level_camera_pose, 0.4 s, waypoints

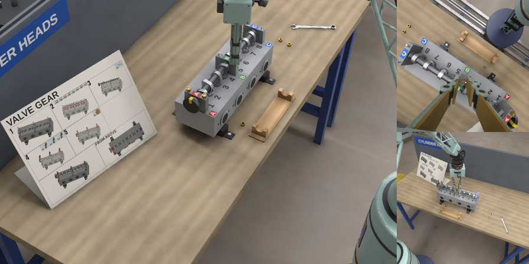R 115 1236 1452, 0 100 0, -9 0 -100, 22. Camera 1438, 0 74 67, 100 0 0
R529809613500600500491500400022

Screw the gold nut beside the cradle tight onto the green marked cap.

R529807613500600500492500400030
